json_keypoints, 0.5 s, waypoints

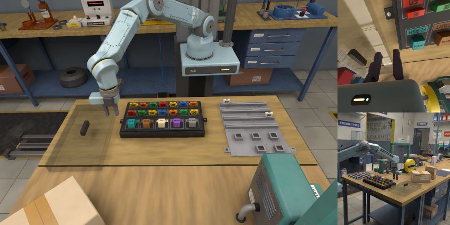R 608 -393 958, 6 1 -100, 0 100 1, 26. Base. Camera 1219 -158 1485, -75 -3 -66, 0 100 -5
{"arm": {"points": [601.2, -394.2, 1077.7, 608.3, -416.4, 957.7, 608.4, -370.0, 958.1]}, "base": [0.0, 0.0, 0.000]}

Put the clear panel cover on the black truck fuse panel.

{"arm": {"points": [589.6, -510.4, 1056.0, 640.2, -534.2, 947.3, 640.1, -487.7, 947.0]}, "base": [0.0, -0.1, 0.000]}
